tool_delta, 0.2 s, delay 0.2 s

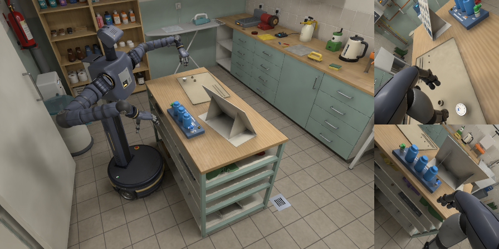R -276 836 1022, 1 100 0, 78 0 63, 96, tips 15 -12 123, 21 106 124, 4 106 125, -13 107 122, -28 104 102. L -79 897 1969, 0 100 0, -55 0 83, 51, tips 15 -14 125, 24 -80 126, 6 -80 125, -10 -40 66, -22 -39 60. Base. Camera 1930, -3 63 78, 100 5 0

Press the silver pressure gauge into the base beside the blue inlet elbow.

R500499501t500500500 L492510593499500501501t500500500i500500500m500499501r500500499l500500500 B500500500
